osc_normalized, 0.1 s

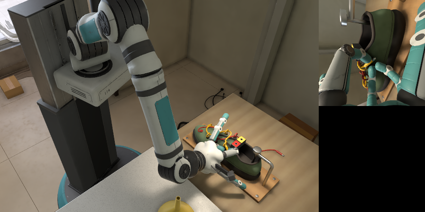R 618 8 84, 33 85 -41, -74 -3 -67, 16, tips 0 -16 133, 112 -37 129, 9 13 132, -9 13 133, -113 -37 129. Base. Camera 730 -590 825, -39 61 -69, 84 54 0

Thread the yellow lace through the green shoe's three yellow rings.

[0.000, 0.000, 0.000, 0.000, 0.000, 0.000, 0.83, 0.000, 0.018, -0.005, 0.000, 0.000, 0.000, 0.001, -0.006, 0.006, 0.009, -0.011, -0.001, 0.000, 0.000, 0.000, 0.000, 0.000, 0.000]
